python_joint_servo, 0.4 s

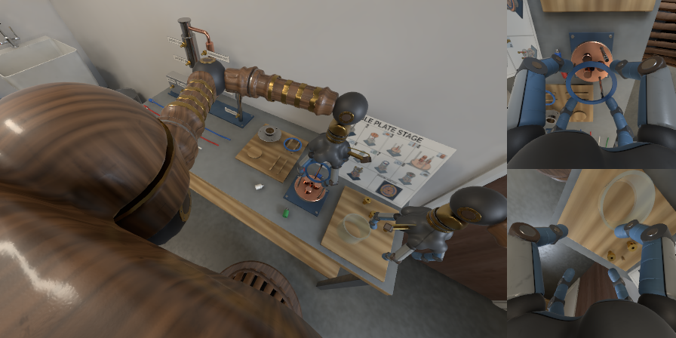R joints 62 80 -101 130 75 -88 75, 510 -237 959, 0 0 -100, 100 -10 0, 118, tips 0 -69 179, 68 0 179, 0 68 179, -68 0 179. L joints 40 84 -92 120 83 -91 130, 561 90 1023, 0 0 -100, -65 -76 0, 97, tips 0 58 179, 58 1 179, 0 -58 179, -58 0 179. Torso joints 376. Camera 94 43 1610, 45 35 -82, 61 -79 0
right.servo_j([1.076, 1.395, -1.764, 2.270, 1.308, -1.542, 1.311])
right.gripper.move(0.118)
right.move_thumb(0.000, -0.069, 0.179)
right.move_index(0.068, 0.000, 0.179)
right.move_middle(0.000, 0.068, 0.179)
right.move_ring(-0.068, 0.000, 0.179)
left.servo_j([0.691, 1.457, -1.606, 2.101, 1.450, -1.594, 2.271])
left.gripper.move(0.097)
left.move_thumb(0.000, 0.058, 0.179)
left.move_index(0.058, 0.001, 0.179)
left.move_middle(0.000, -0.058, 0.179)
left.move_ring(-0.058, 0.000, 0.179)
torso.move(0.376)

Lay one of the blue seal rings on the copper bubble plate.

right.move_middle(0.000, 0.069, 0.179)
right.move_ring(-0.069, 0.000, 0.179)
left.servo_j([0.692, 1.433, -1.634, 2.095, 1.415, -1.582, 2.266])
left.gripper.move(0.082)
left.move_thumb(0.000, 0.053, 0.178)
left.move_index(0.050, -0.001, 0.177)
left.move_middle(0.000, -0.050, 0.177)
left.move_ring(-0.051, 0.000, 0.177)
